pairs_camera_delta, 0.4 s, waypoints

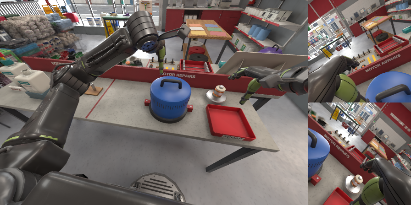R 338 -56 419, -1 42 91, -3 -91 42, 96, tips 15 -12 123, 21 106 124, 4 106 125, -13 107 122, -28 104 102. L 37 -185 470, 21 44 87, -10 90 -43, 96, tips 15 12 123, 21 -106 124, 4 -106 125, -13 -107 122, -28 -104 102. Base. Camera 529, 0 -67 -74

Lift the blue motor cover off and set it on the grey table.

R: position x=+0 y=+0 z=+0 rotation rx=+0.1 ry=+0.0 rz=-0.1 thumb thumb_x=+0 thumb_y=+0 thumb_z=+0 ring ring_x=+0 ring_y=+0 ring_z=+0 | L: position x=+52 y=+13 z=-10 rotation rx=+4.9 ry=-1.4 rz=+11.5 | base forward=+0 left=+0 turn_left=+0.0
